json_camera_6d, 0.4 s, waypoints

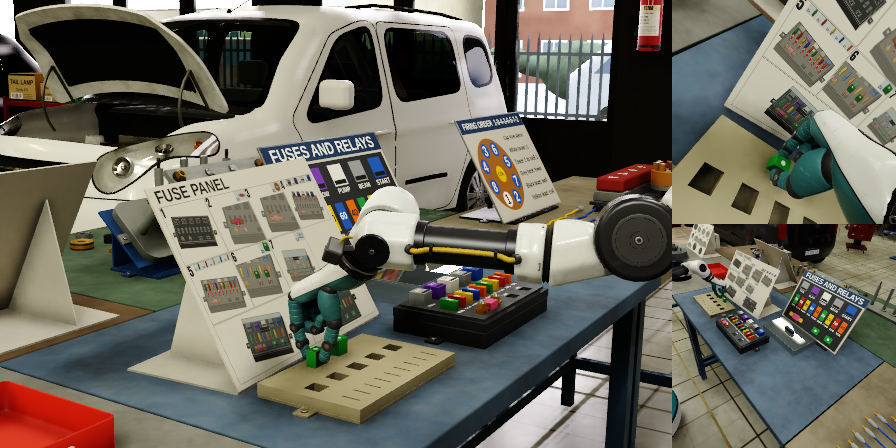R -29 176 1276, -1 98 19, -83 -11 54, 5, tips 15 32 125, 15 60 126, 6 43 75, -10 40 66, -22 39 60. Base. Camera 457, 1 -98 -19
{"arm": {"position": [-0.029, 0.176, 1.276], "rotation": [-0.554, 0.151, -0.819, -0.832, -0.114, 0.542], "gripper": 0.005, "thumb": [0.015, 0.032, 0.125], "index": [0.015, 0.060, 0.126], "middle": [0.006, 0.043, 0.075], "ring": [-0.010, 0.040, 0.066], "little": [-0.022, 0.039, 0.060]}, "base": [0.000, 0.000, 0.000]}

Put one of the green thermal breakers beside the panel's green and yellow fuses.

{"arm": {"position": [-0.029, 0.159, 1.273], "rotation": [-0.554, 0.152, -0.819, -0.832, -0.113, 0.543], "gripper": 0.000, "thumb": [0.016, 0.045, 0.121], "index": [0.017, 0.047, 0.121], "middle": [0.006, 0.043, 0.070], "ring": [-0.010, 0.040, 0.063], "little": [-0.020, 0.039, 0.056]}, "base": [0.000, 0.000, 0.000]}
